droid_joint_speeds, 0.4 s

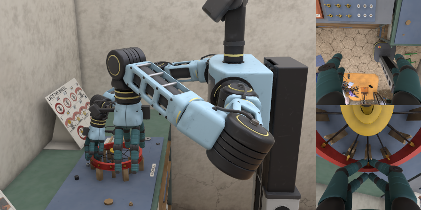R joints 81 33 -98 81 -100 63 111, 574 -129 90, 21 12 -97, -50 87 0, 2, tips 19 -9 130, 19 9 130, -19 7 130, -19 -7 129. L joints 98 88 -71 127 -72 111 -47, 331 341 334, 0 0 -100, 0 -100 0, 112, tips 19 66 131, 19 -66 131, -19 -66 131, -19 66 131. Torso joints 755. Base. Camera 202 1058 683, 8 -95 -30, -100 -8 -2

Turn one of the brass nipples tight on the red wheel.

[0.00, 0.00, 0.00, 0.00, 0.00, 0.00, 0.00, 1.00, 0.000, 0.026, -0.012, 0.000, -0.036, -0.018, 0.000, -0.034, -0.019, 0.000, 0.034, -0.016, 0.00, 0.00, 0.00, 0.00, 0.00, 0.00, 0.00, 0.00, 0.000, 0.000, 0.000, 0.000, 0.000, 0.000, 0.000, 0.000, 0.000, 0.000, 0.000, 0.000, 0.000, 0.000, 0.000, 0.000]
